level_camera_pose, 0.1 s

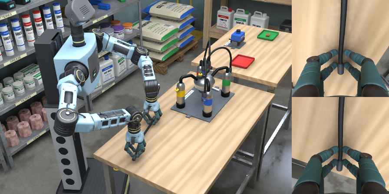R -100 1145 1305, -1 100 0, 99 1 -16, 7, tips 19 -11 132, 19 12 132, -19 11 131, -19 -15 131. L -18 1164 1581, 0 100 0, -94 0 33, 13, tips 19 15 131, 19 -14 131, -19 -15 131, -19 17 131. Base. Camera 1179, -2 54 84, 100 5 0
R475786576499600500599501484007t500500500i500500500m500500500r500500500 L496791645500600500406500533013t500500500i500500500m500500500r500500500 B500500500

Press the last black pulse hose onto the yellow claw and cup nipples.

R475786576499600500599501484000t499525486i500467479m500469482r500533481 L496791645500600500406500533006t500496500i500503500m500503500
